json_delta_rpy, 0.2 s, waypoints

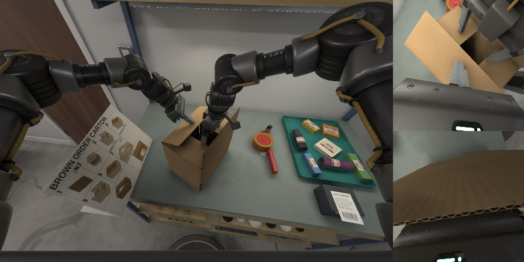R 534 -62 1094, 6 9 -99, -84 55 0, 110. L 576 21 1125, 1 -58 -81, -100 -1 0, 0. Base. Head 0 49. Camera 126 -1 1585, 65 0 -76, 0 -100 0

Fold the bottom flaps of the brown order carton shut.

{"right": {"position": {"x": 0.2, "y": -0.2, "z": -2.1}, "rotation": {"roll": -0.2, "pitch": -0.3, "yaw": 0.1}}, "left": {"position": {"x": 1.4, "y": 3.0, "z": -30.5}, "rotation": {"roll": 0.5, "pitch": 0.1, "yaw": -0.2}}, "head": {"pan": -0.2, "tilt": -0.7}}
